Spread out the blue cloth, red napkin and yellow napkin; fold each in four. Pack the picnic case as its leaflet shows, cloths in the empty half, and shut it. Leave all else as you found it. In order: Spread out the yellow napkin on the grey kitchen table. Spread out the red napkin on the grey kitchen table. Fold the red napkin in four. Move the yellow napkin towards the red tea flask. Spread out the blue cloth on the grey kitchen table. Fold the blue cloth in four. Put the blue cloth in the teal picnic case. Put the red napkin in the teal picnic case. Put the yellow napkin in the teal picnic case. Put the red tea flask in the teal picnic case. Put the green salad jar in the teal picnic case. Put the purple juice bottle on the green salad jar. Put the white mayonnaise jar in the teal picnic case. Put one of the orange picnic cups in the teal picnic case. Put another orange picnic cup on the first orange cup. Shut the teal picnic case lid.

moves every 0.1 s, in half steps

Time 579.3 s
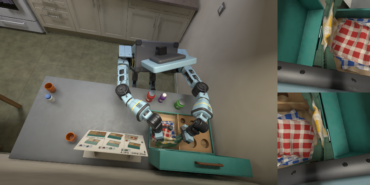C564 R574741276546578458494456410003e500721353 L595740275449579465506544590003e645714366

R501534518502500500500 L501534518502500502500
R503532524504500499500 L503532524504500501500
R501530526506500501500 L501528528506500499500
R502526530508500500500 L502526530508500499500
R500526533508500500500 L502526532508500500500
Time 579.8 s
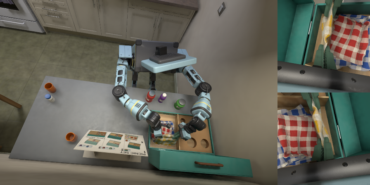C564 R575749283546580462493460408003e494726353 L595748282450581469506540592003e654717368

R502526532508500499500 L502526532508500500500
R502526532508500499500 L502526534506500499500
R502526532508500499500 L502526534506500499500e527500511
R502526534508498500500 L502526534508500500500e522498510
R502524534508500500500 L502524534510500500500e520504510
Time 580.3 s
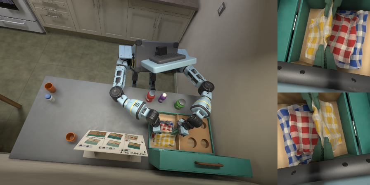C564 R575756292546583468494467406003e489731353 L596755291450583474506533594003e661718371

R502524534510500500500 L502522534510500500500e518508507
R503522536510500500500 L503522536510502500500e518504509
R503522536510500498500 L503522536510500500500e518504509
R502522534510500498500 L500520535510500498500
R502518532508498500500 L502518532508500499500
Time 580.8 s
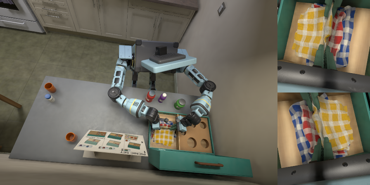C564 R576762301547585475493476403003e486734353 L596761300451585481507525597003e666720374

R501516528508498500500 L501516528508500499500
R502512522 L502512522506500501500
R501508518504500499500 L501508518
R500504512 L500504512502500500500
R500502508 L500502508502500500500
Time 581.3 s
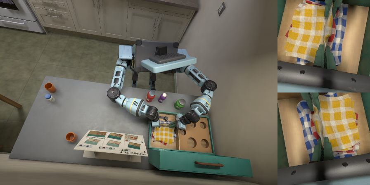C564 R576764306547586479494479402003e484736353 L597763305451586485506521598003e669721376

hold
R500502500
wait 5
L498500500
hold
hold
